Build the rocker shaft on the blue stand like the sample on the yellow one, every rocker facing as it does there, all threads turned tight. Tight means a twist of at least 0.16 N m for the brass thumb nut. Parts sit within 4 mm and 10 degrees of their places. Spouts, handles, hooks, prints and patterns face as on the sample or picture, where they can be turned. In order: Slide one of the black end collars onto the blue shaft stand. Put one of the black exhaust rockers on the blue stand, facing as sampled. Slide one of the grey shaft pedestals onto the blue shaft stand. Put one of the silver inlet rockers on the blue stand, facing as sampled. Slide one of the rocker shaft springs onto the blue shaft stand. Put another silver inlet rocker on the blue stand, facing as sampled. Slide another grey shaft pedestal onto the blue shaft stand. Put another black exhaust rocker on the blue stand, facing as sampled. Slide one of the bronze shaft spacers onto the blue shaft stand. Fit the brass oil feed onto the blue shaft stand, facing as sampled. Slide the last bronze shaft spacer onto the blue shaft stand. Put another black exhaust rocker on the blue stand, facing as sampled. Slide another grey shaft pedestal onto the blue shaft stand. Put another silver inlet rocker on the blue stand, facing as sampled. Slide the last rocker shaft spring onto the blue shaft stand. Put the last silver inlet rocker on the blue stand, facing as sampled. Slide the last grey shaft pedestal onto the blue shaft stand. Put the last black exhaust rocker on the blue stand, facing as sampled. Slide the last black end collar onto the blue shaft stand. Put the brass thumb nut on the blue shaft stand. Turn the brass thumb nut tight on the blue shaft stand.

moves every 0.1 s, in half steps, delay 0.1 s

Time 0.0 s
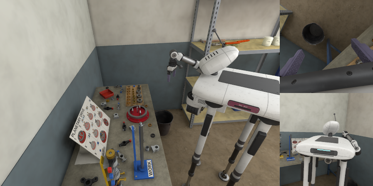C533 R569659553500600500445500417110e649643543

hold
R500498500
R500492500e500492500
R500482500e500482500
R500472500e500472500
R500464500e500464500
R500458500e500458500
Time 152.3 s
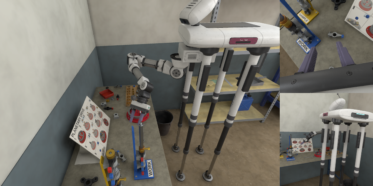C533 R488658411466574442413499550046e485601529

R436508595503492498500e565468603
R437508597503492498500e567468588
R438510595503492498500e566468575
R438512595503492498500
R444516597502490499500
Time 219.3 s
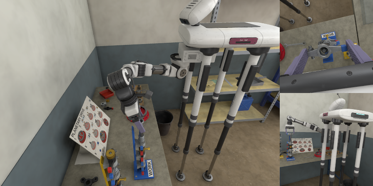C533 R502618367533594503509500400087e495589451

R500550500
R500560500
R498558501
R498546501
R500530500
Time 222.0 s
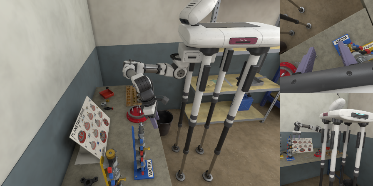C533 R519637388528596493477500403052e482596479

R436536580502538503500e492502607
R436536580502538503500e499506606
R435534579503540505500
R435534579503540505500
R435536579505538504500
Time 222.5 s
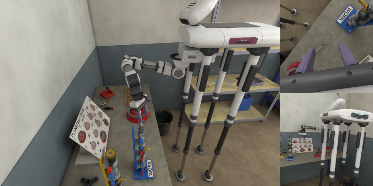C533 R502646409520597486444500417052e480597507

R435536581505538504500
R435536581504538502500
R436534580504538502500
R436534580505540504500
R435536579505540504500
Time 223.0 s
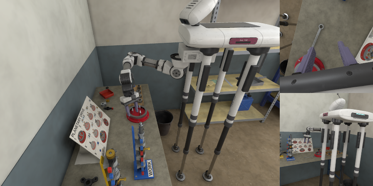C533 R485656430512598483419500441052e486599530

R435536581505538501500
R435534581505538501500
R436534580507540503500
R436534580505540501500
R435536581505538501500
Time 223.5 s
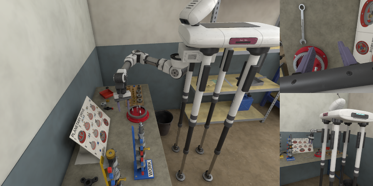C533 R468665451504599485404500474052e494601546

R436536580505538501500
R436536580505540501500
R436536580505540501500
R436534580504538500500
R436534580504538500500
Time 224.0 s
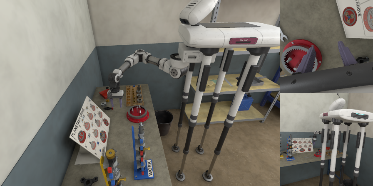C533 R451674472499599489400500509052e500603555

R436536580504538500500
R437536582506540499500
R437534582506540499500
R436534580506538499500
R436536580504538500500
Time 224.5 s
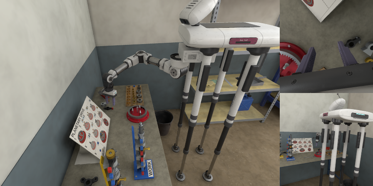C533 R435683494497600494410500544052e502607558

R436536580503540498500
R436534580505540497500
R438534579505538497500
R440532576503536498500
R446532570503534498500
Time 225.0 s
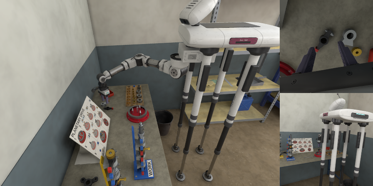C533 R417693517499600499433500574052e497614553

R459524553503526498500
R473516533502516499500
R486506515501508502500
hold
hold
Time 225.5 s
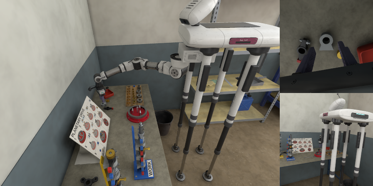C533 R409698527500600501447500585052e494618549

R497510499
R496522498
R495538496501498497500
R495546496
R497546495
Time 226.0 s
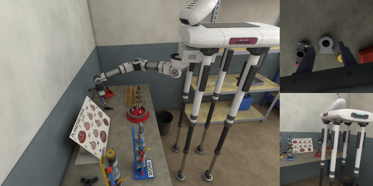C533 R408702526500600501447499585052e493620547

R499538498
R500526500
R500516500
hold
hold
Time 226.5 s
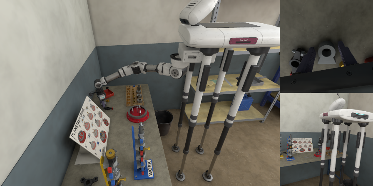C533 R408711526501600501446500584052e492626544

R500500500500500500473
hold
hold
hold
hold
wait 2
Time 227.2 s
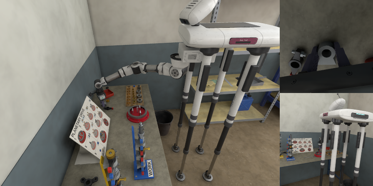C533 R408711526501600501446499584035e492626544

hold
R500490500
R500480500
R500460500
R502444496500498500500
R508424486500492500500
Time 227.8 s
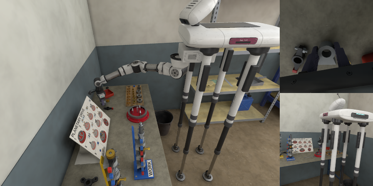C533 R408705526501600501446499584035e492623545

R516412472500486500500
R524408455500478500500
R530414442500470500500
R537426433499466498500
R540436427499464498500
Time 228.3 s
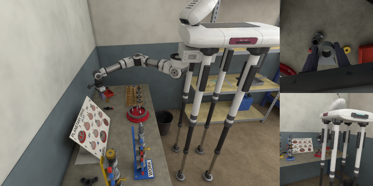C533 R414682513500600501429499571035e496608551

R540446427499462498500
R539452425500460500500
R539460425500462500500
R541464424500462500500
R540466427499462498500
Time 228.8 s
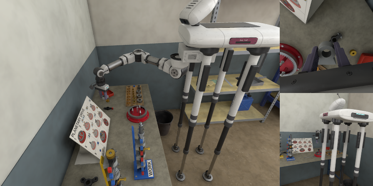C533 R424671496499600501411499545035e496601550

R540466427501462497500
R539466425502462499500
R541468424500462500500
R542468426500462500500
R540466427499462498500
